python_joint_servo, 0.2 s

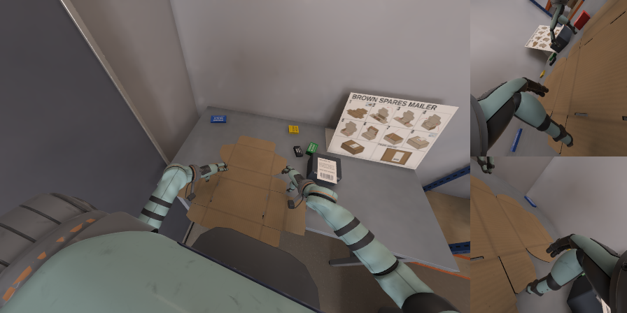R joints 22 30 -48 101 23 -48 46, 451 -53 51, 23 20 -95, 82 49 30, 65, tips 15 -2 104, 18 76 105, 4 76 105. L joints -15 14 2 118 62 -62 -34, 367 238 57, 36 -5 -93, -71 63 -31, 81, tips 13 11 103, 18 -89 104, 3 -90 105. Torso joints 354. Base. Head 22 52. Camera 77 28 656, 55 23 -80, 37 -93 -1
right.servo_j([0.390, 0.526, -0.831, 1.763, 0.409, -0.831, 0.805])
right.gripper.move(0.065)
right.move_thumb(0.015, -0.002, 0.104)
right.move_index(0.018, 0.076, 0.105)
right.move_middle(0.004, 0.076, 0.105)
left.servo_j([-0.261, 0.240, 0.034, 2.052, 1.091, -1.084, -0.592])
left.gripper.move(0.081)
left.move_thumb(0.013, 0.011, 0.103)
left.move_index(0.018, -0.089, 0.104)
left.move_middle(0.003, -0.090, 0.105)
torso.move(0.354)
base.move(0.000, 0.000, 0.000)
head.move(0.378, 0.903)

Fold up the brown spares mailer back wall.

right.servo_j([0.408, 0.550, -0.786, 1.747, 0.634, -0.820, 0.880])
right.gripper.move(0.061)
right.move_thumb(0.013, 0.002, 0.104)
left.servo_j([-0.327, 0.254, -0.049, 2.136, 1.110, -1.125, -0.617])
left.move_thumb(0.012, 0.011, 0.103)
